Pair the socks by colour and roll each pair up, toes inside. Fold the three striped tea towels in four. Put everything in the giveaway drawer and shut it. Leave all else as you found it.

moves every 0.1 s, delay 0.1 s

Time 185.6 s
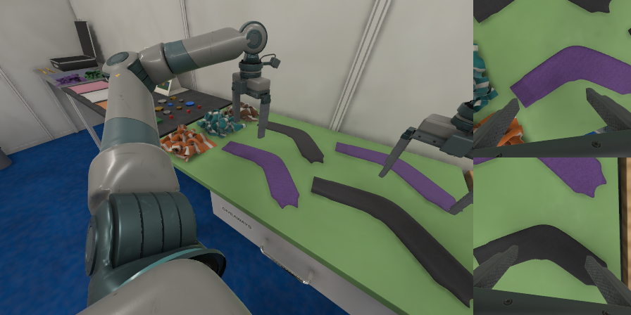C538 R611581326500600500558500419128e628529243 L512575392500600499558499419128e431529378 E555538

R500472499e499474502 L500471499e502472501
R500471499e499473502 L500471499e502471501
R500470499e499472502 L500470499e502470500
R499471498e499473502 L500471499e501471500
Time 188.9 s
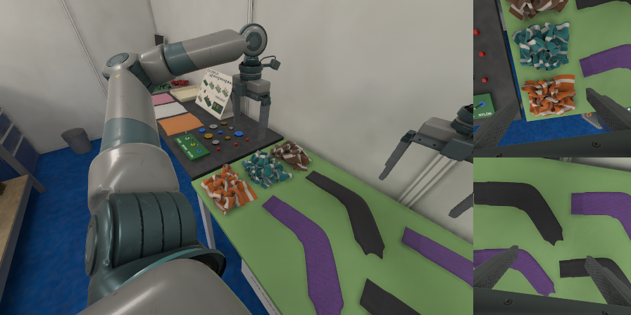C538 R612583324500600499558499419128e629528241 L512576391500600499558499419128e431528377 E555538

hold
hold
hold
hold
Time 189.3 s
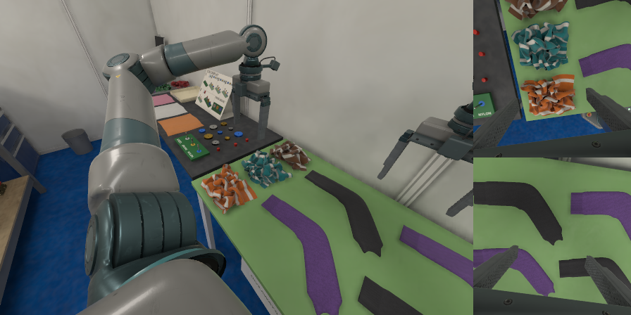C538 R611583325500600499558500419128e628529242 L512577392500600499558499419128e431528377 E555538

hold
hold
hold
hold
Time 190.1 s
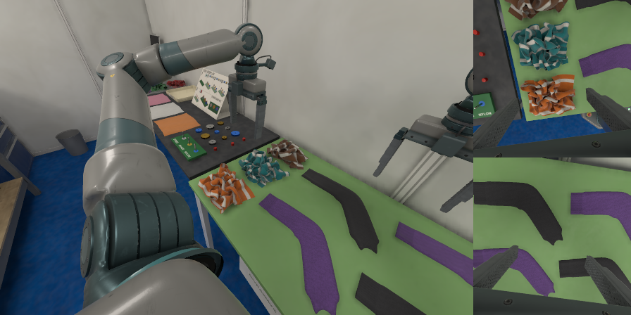C539 R605583333500600500564500423128e627528252 L501576392500600499564499423128e421528372 E551539

E376522
E364524
E367524
E384521
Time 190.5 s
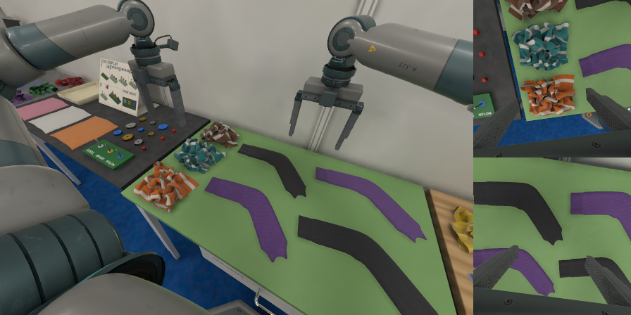C544 R542581371500600500593500464128e601527311 L422575371501600499593499464128e362526314 E521544

E414516
hold
hold
hold
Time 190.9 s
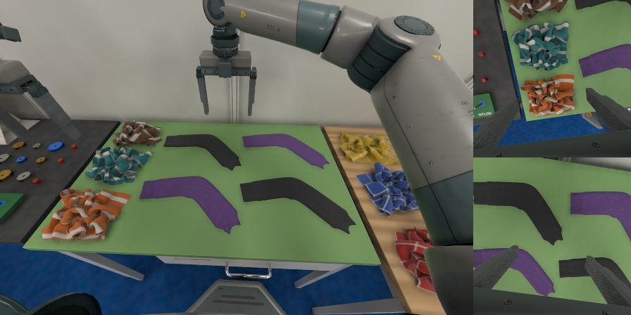C548 R491580376500600500600500499128e568526341 L379573335501600499600499499128e342525261 E501548

hold
hold
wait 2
R502506498500504500492 L512507517500500500492e506494519
R502512498500509500484 L523516534500499500484e513486535
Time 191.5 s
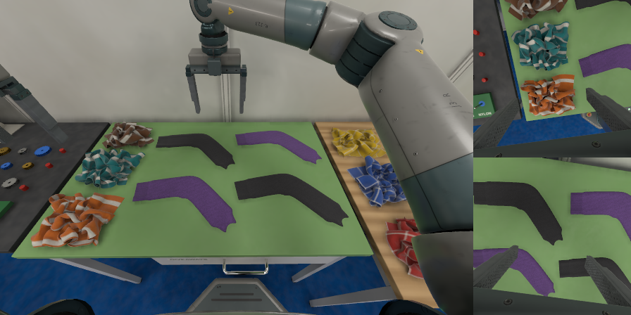C548 R489580376500600500600500500124e566526342 L378574334501600500600499501127e342525259 E500548

R503518498500512500500 L531523548e519482548
R503521499500514500492 L534526553500499500492e522487554
R503521498500514500500 L534526553e523492554
R502521497500514500492 L533527551501499500492
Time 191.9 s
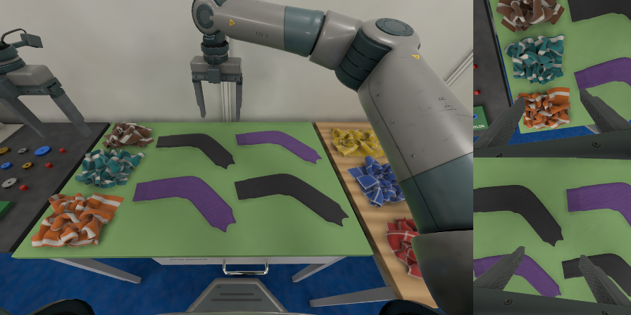C548 R489586376500600500599500488104e567528343 L386581348501600498600499502104e347520270 E500548

R501521497500514500500 L531527549
R501522498500514500492 L530527547502499500492
R502523498500514500500 L529527545
R502523498501514501492 L528527543502499500492e529502545
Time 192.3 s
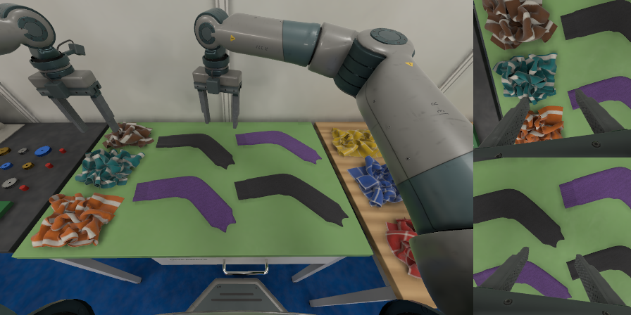C548 R490594375501600500596499470088e568532343 L397591365501600499600499503088e357519291 E500548

R502522498501514501500 L526526541e530502543
R502523498500514500492 L525526539501499500492
R501523498500514500500 L523526537
R501524498500514500492 L522527534501499500492
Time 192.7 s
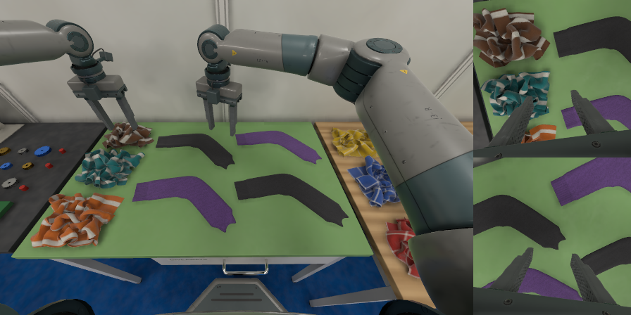C548 R490601375500600500591500458072e569535344 L403598377501600499600500504072e363519300 E500548

R501524498500514500500 L520527532
R501524498500514500492 L519526530501499501492
R502524498500514500500 L518526528
R502524498501514500492 L517527525501499500492
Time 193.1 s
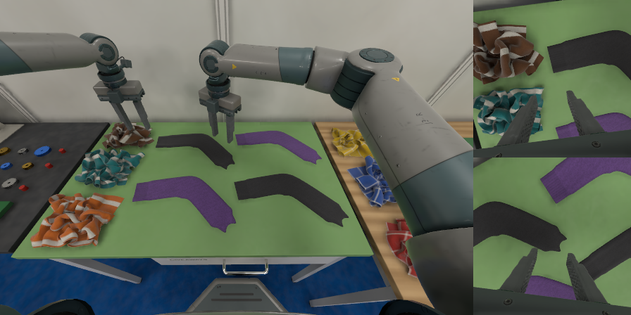C548 R490610375501600500582499442056e569541344 L410608389500600499600500505056e374524313 E500548

R501525498500514501500 L515527523501499500500e525514525
R501524499500514501492 L513527521501499500492e524514523
R501524499500514500500 L511526519e522516521
R501525499500513500500 L511526517
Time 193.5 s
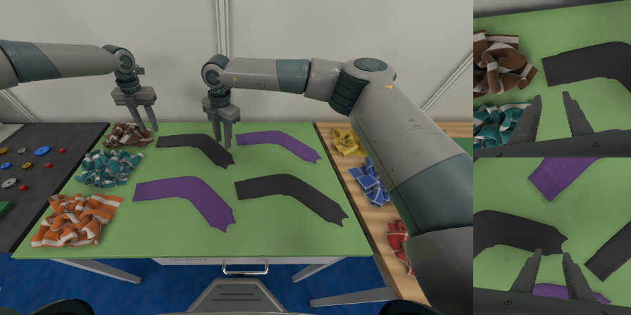C548 R490618375500600500572500430040e569545345 L414617396500600499600500506040e380528320 E500548

R501526499501510500500 L509527514
R501526499 L508527512
R501526498 L507527511
R501527498 L507527510
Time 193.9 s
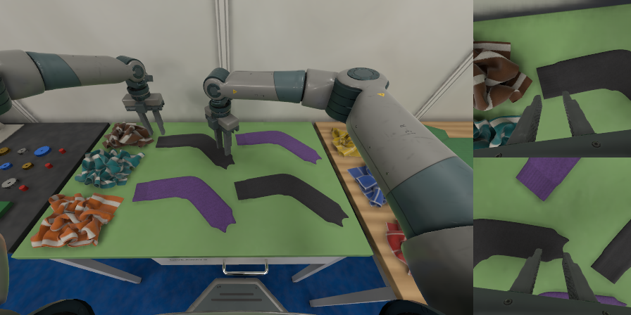C548 R490626375500600500565500424040e569550345 L417627401500600499600500506040e385534325 E500548

R501527499 L505527508
R501526499 L504525506
R500518499 L503518503
R501510499 L502509501
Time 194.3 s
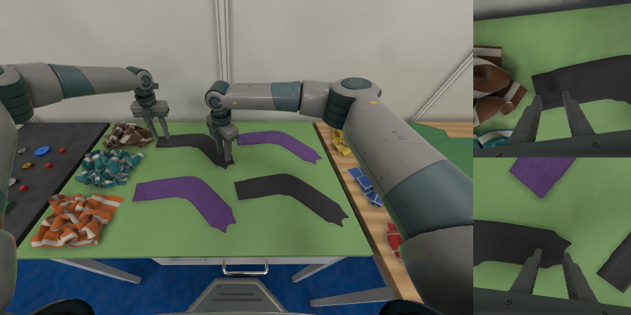C548 R490635375500600500565500424040e569555344 L418635403500600500600500506040e388540327 E500548

hold
hold
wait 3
L501498499
R501498498 L502497498
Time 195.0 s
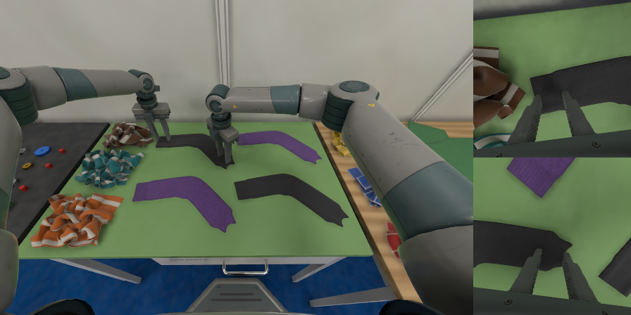C548 R490636375500600500565500424040e569556345 L418636403500600500600500506040e388541328 E500548

hold
hold
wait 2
R501500499 L501500499
R501502499 L501502499e506502504
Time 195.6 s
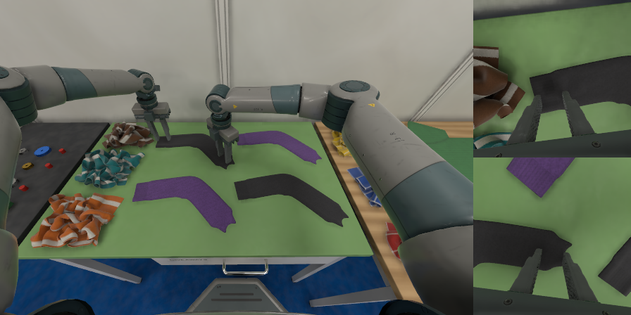C548 R490636374500600500565500424040e569556345 L418636403500600500600500506040e388541328 E500548

R501505500 L501504499
R501506500 L501505499
R501507500 L501506499
R500506499 L501507500
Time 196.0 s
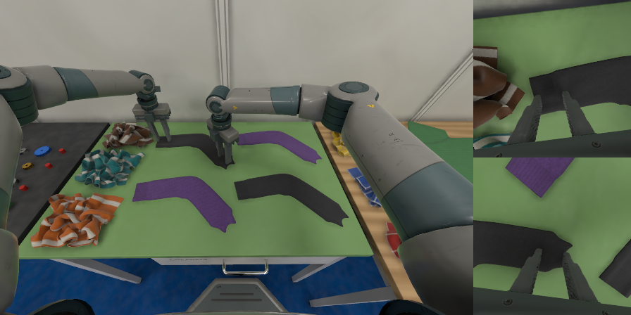C548 R490637375500600500565500424040e569556345 L418637403500600500600500506040e388540328 E500548

R500505499 L501505500
L501503500
hold
R501500499
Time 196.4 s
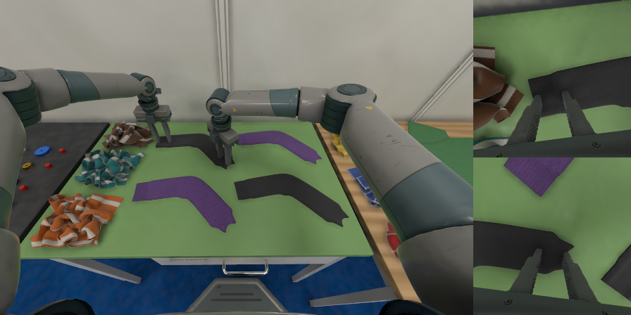C548 R490639375500600500565500424040e568558344 L418639404500600500600500506040e389542328 E500548

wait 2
L501499498
R501501499 L501500498
L501501498
R501502499 L501502499
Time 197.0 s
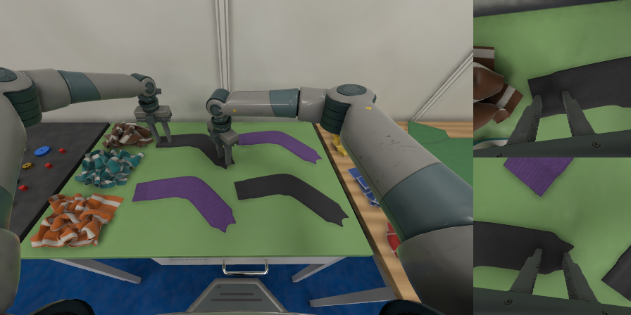C548 R490640375500600500565500424040e568558344 L418639404500600500600500506040e389542328 E500548

R501502499 L501503499
R501503499 L501503499
hold
hold
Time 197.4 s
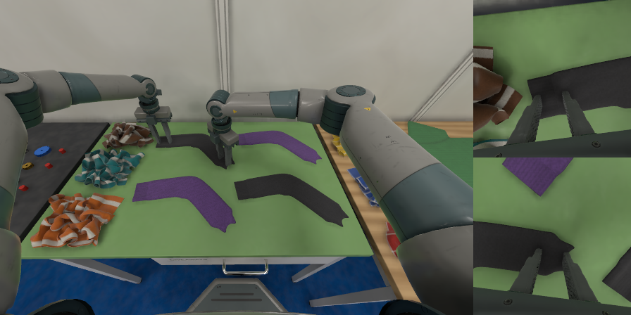C548 R490640375500600500565500424040e568558344 L418641404500600500600500506040e389543329 E500548

hold
hold
R500501499 L501501499
L501502499
R501502499
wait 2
R501502499499500500493 L501502499500499500493
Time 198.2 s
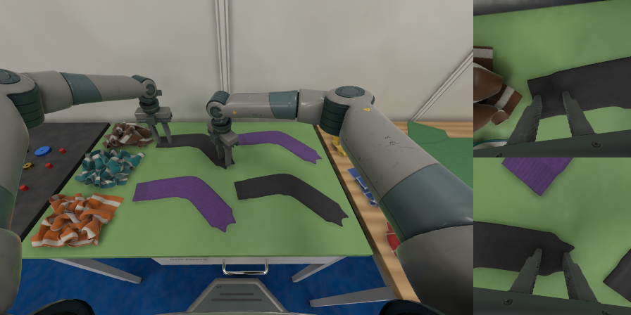C548 R490641375500600501565500424040e568559345 L418641404500600500600500506040e389543329 E500548

hold
L500502498
R501502499
R501502499500500500494 L500502498500500500494
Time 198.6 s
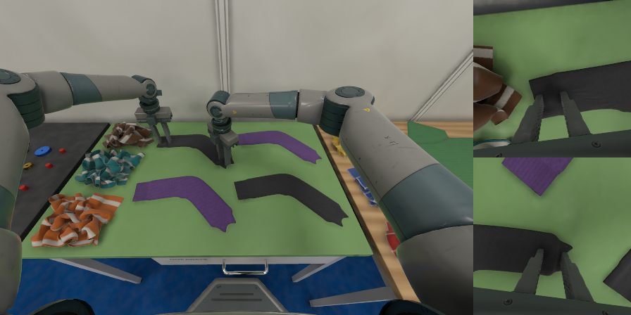C548 R490641375500600500565500424033e568559345 L418641404500600500600500507033e389543329 E500548

hold
R501502499500500500494 L500502499500500500494
hold
R502502499500500499494 L500502499500500500494
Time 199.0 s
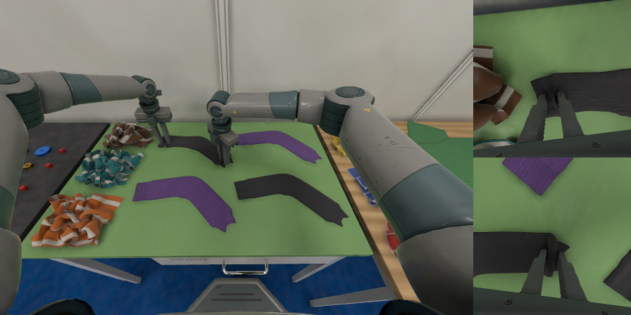C548 R489641375500600501565501424022e568559345 L418641404500600500600500507022e389543329 E500548

hold
R502502498499500499494 L501502498500500501494
R502502498499500500500
R501502498499500500496 L500502498500500500496
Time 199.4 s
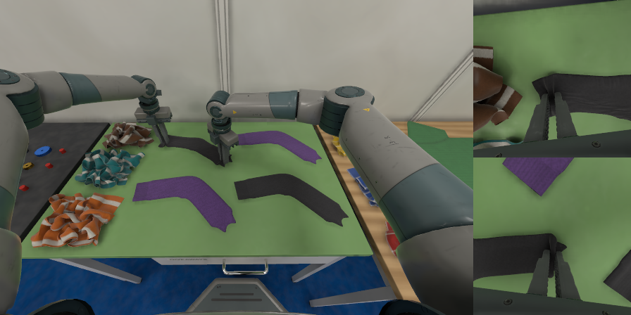C548 R490641375500600500565500424011e568559345 L418641404500600501600500507011e389543329 E500548

hold
hold
L500503498
hold
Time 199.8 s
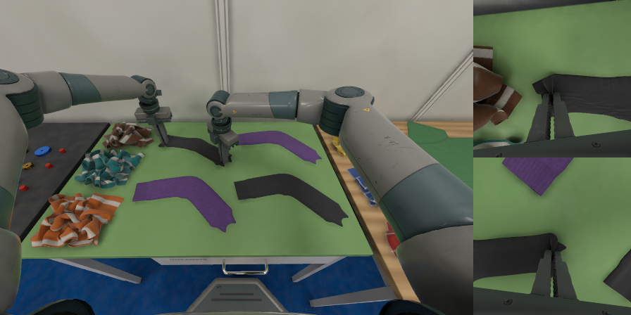C548 R489641375500600500565500424005e568559345 L418641404500600501600499507006e389543329 E500548

L500502498
hold
hold
L500503498
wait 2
L500502498
L500502498499500501500
hold
L500503498
hold
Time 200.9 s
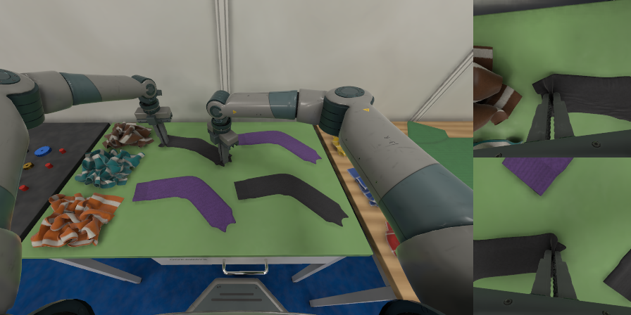C548 R489641375500600500565500424005e568559345 L418641404500600500600500507006e389543329 E500548

L500503498500500500500
hold
hold
L500502498
hold
L500503498
hold
hold
hold
L500502498
hold
L500503498
hold
hold
hold
L500502498
hold
L500503498
hold
hold
hold
L500502498
hold
R502503499 L500503498
hold
R502502499
hold
L500502498
hold
L500503498
hold
hold
hold
L500502498
hold
L500503498
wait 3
L500502498
hold
hold
R502493499 L501493498
R502484500 L501485498
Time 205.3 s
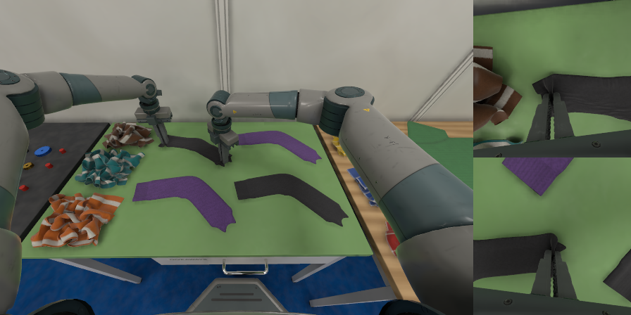C548 R490641375500600500565500424005e568559345 L418641404500600500600500507006e389543329 E500548

R502476501500500500495 L503476497
R502472500 L505471496
R503472500 L507471495
R503473500 L509473495
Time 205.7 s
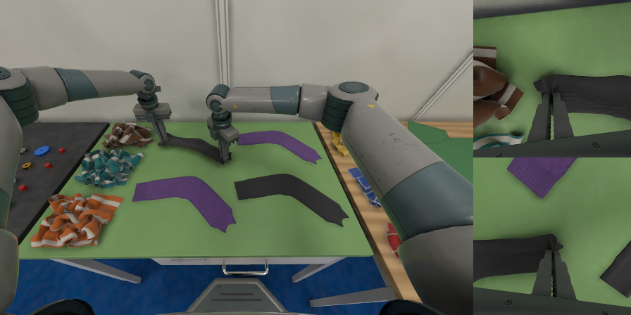C548 R490634375500600500565500424003e569554345 L419634403500600500600500507006e388539327 E500548

R504476500 L510476495
R504478499 L511478495e505487501
R507480498 L513480493
R510482496500499499500 L516482491500499500500
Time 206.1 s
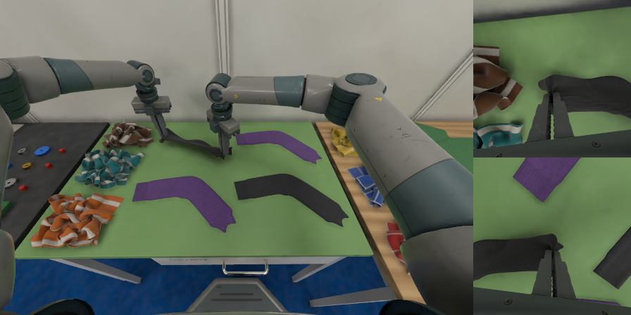C548 R491627375500600500565500424003e570550344 L422627402500600500600500507006e388534327 E500548

R516483493 L521482488500499500495
R520483490500498500500 L525483485
R527484486 L529483483500499500500
R532484483 L533483480
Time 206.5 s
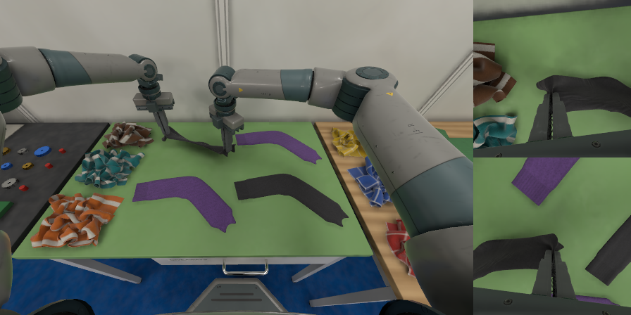C548 R496622374500600500566500425003e577547344 L428622398500600500600500508003e388530326 E500548

R537485481500499500500 L537485478499498500500e510486502
R539486479 L539485476
R542487478499498499500 L541487475499498500500
R544489477 L542488475
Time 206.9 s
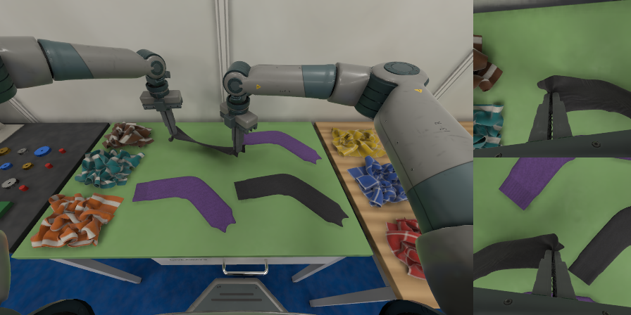C548 R507617368500600501567501426003e589544341 L440617392500600500600500509003e390525326 E500548

R545490477499498500500 L543489475500499500500
R544491477 L543491475500499500500e518489506
R543493477500498500500 L542493475e520489507
R542495478 L540495476500498500500
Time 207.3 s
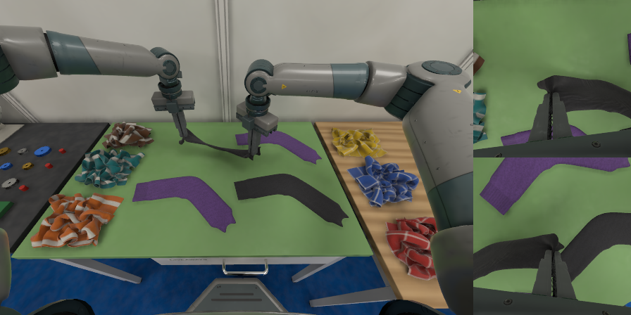C548 R521614361500600500569500427003e604543337 L453614384499600500599501511003e395521328 E500548

R540497479 L539497477
R538498481 L537498479
R537499482499499499500e535500481 L537499480
R537499482e534498480 L537499480500499499500
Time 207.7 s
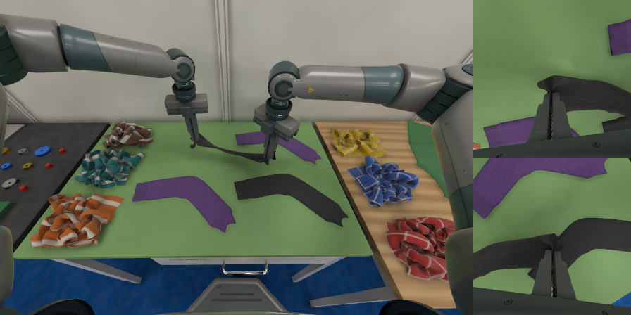C548 R533613355500600501569500428003e616543331 L465613378499600500599501512003e401519330 E500548

R538500481 L538499479
R538500481 L538499480
R538500481500499500500 L538500479e528497509
R538500482 L537500480500499500500e529496508
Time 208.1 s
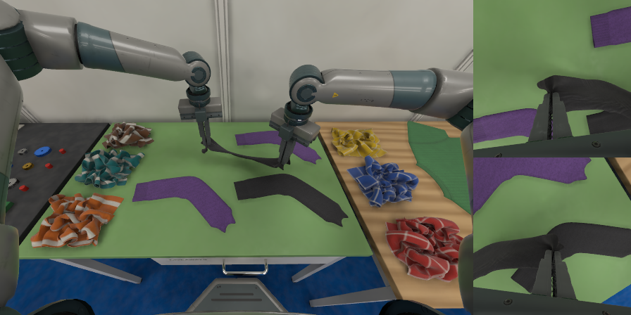C548 R545613350500600500570500429003e627543323 L477613372500600500599500513003e408518333 E500548

R538500482 L537500480e531496508
R538500481 L538500480e530498508
R538500481 L538501480500499499500e531499508
R538501481499499499500 L538501480e531499507
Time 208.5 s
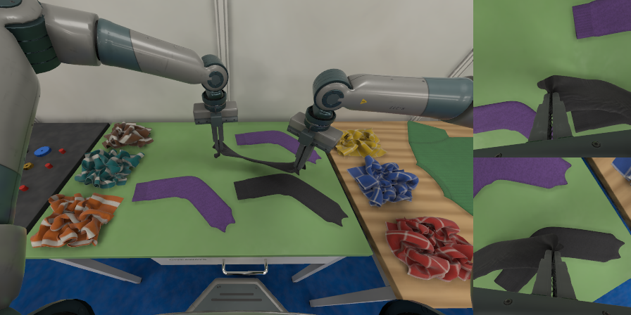C548 R557614344500600500571500429003e638543314 L489613366499600500599501514003e418515335 E500548

R539501481 L538502480
R539502482 L538502480
R539502482 L539502480
R539502482500499500500 L539502480500499500500
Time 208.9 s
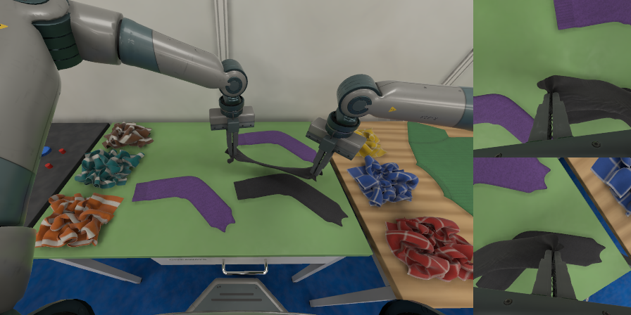C548 R570614339500600500571500430003e648545303 L502614360500600500599500514003e428515337 E500548

R539503481 L539503480
R538503482 L537503481e536501503
R527502486 L527502486500499499500
hold
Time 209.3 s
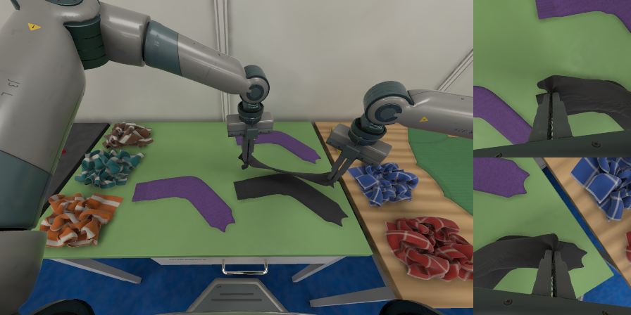C548 R582616334500600500572500430003e656547290 L514615354499600500599501515003e438515338 E500548

hold
R500499499
hold
hold
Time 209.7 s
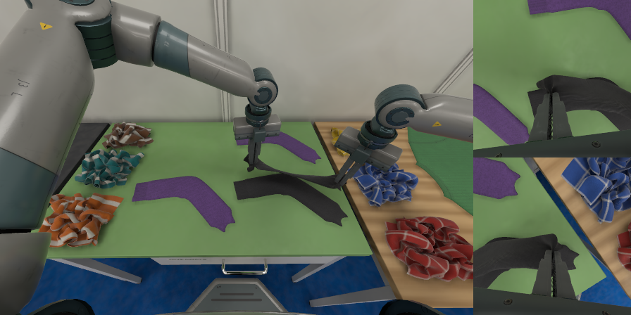C548 R585616333500600500572500430003e657547289 L517616353500600500599500516003e439515338 E500548

hold
hold
R498499499 L498499499
R497499498
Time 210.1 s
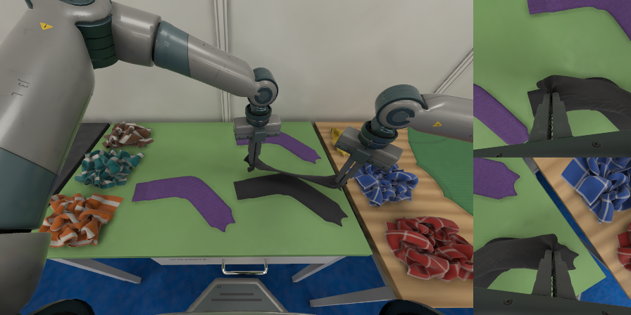C548 R585616333500600500572500430003e657547289 L517616353500600500599500516003e439515338 E500548

L498500499
hold
hold
L499499499
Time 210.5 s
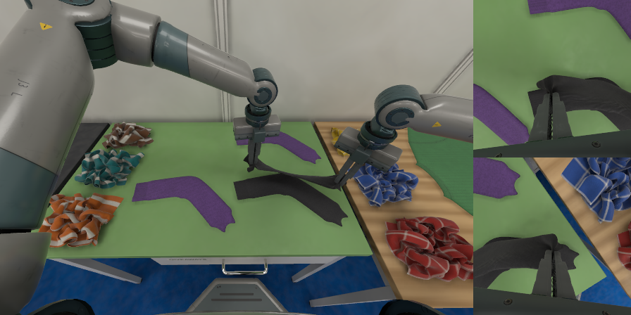C548 R584616332500600500572500430003e657547289 L516616353500600500599500516003e439515338 E500548

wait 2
R499502497 L499502497
R499505495 L499505494
R499507492 L499508492
R499509491e503501496 L500509490
R499510490 L500510490
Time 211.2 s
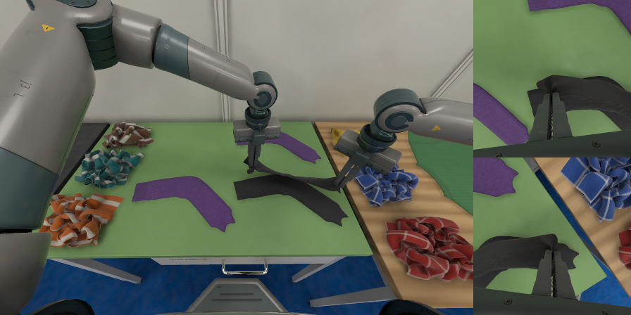C548 R584618331500600500572500430003e657548288 L517618351500600500599500516003e439516339 E500548

R499511490 L499511489
R499512489 L498512488
R498513488 L497513487
R496514487 L496514486
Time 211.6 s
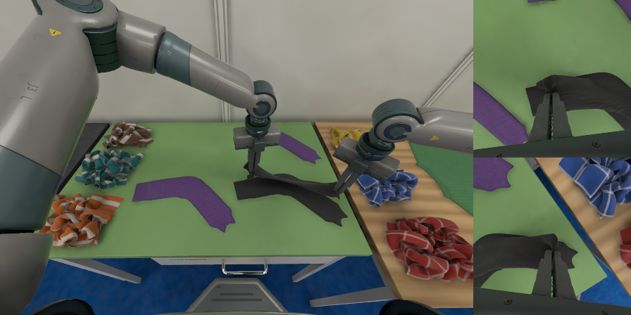C548 R584622328500600500572500430003e658549287 L516622348500600500599500516003e440517339 E500548

R495514486 L496515486
R495514486 L495515487
R495514487 L495515488
R496514490 L496514490e505505501
